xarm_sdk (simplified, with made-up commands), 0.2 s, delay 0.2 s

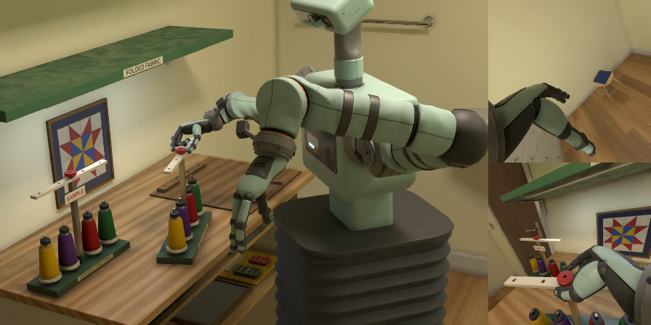R 312 -432 280, 51 65 -57, 79 -62 0, 22, tips 12 16 104, 13 63 105, 5 37 62. L 408 522 471, 0 0 -100, -71 -71 0, 81, tips 13 10 103, 18 -89 104, 3 -90 105. Base. Camera 705 1481 948, -27 -90 -34, -95 30 -3
right.set_servo_cartesian([311.6, -432.4, 280.5, 179.6, -55.5, 52.1])
right.set_gripper_position(228)
right.move_thumb(12.3, 15.9, 104.4)
right.move_index(12.8, 63.3, 105.4)
right.move_middle(5.5, 36.8, 62.3)
left.set_servo_cartesian([407.8, 521.6, 470.6, -180.0, 0.0, -44.9])
left.set_gripper_position(850)
left.move_thumb(12.7, 10.3, 103.3)
left.move_index(17.8, -89.0, 104.3)
left.move_middle(3.5, -89.5, 105.2)
base.move(0.0, 0.0, 0.0)

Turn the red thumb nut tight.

right.set_servo_cartesian([312.7, -434.0, 280.1, 180.0, -55.9, 67.2])
right.set_gripper_position(232)
right.move_thumb(12.5, 15.7, 104.4)
right.move_index(12.8, 62.9, 105.4)
right.move_middle(5.5, 36.9, 62.6)
left.set_servo_cartesian([408.0, 521.2, 470.9, -179.9, 0.0, -44.9])
